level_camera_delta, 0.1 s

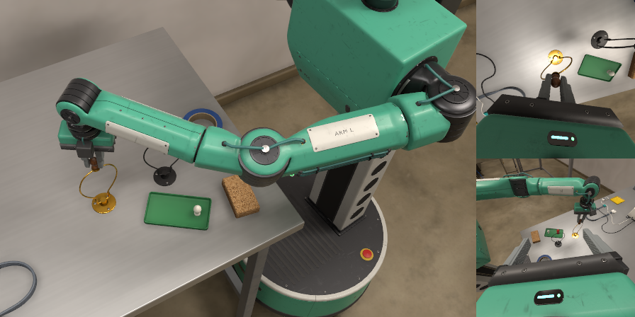R -103 818 1033, 6 49 -87, -98 -12 -13, 110. L -246 1085 726, 0 100 0, 100 0 -2, 18. Camera 1272, 6 82 57, 100 -7 0

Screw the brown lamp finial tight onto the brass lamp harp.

R500500500500500500500 L500500500500556500495
